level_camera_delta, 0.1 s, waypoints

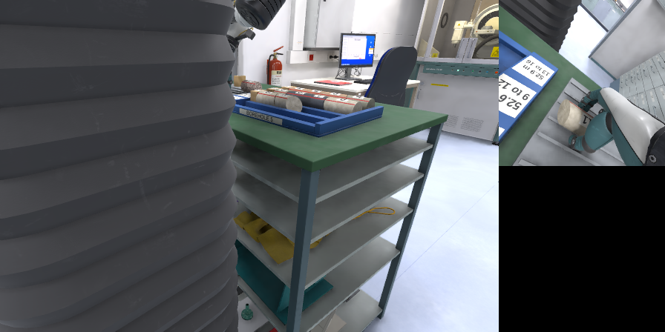R -105 140 991, 7 100 5, -79 8 -60, 57, tips 15 11 124, 24 83 126, 6 83 125, -10 41 66, -21 39 59. Base. Camera 1060, 0 41 91, 100 -1 0

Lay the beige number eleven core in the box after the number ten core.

R500500500500500499493t500505500i500495500m500495500r500500499l500500500 B500500500
